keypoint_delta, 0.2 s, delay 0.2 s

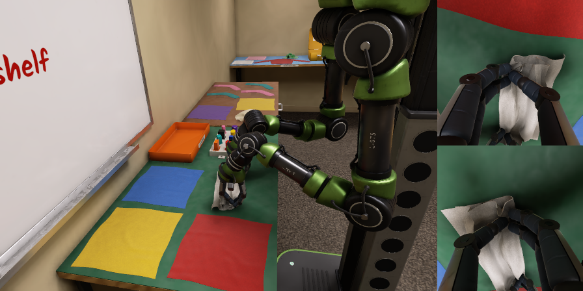R 51 597 903, 3 100 0, 97 -3 -24, 0, tips 0 -12 145, 12 6 147, -12 3 147. L 19 596 731, 3 100 -1, -98 3 17, 0, tips 0 6 146, 12 -7 147, -12 -5 148. Base. Camera 614, -3 46 89, 100 6 0

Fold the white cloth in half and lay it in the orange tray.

R498500501499501499499501499t500506498i500494498m500496498 L498500501500500499500500499t500492496i500508497m500509496 B500500500
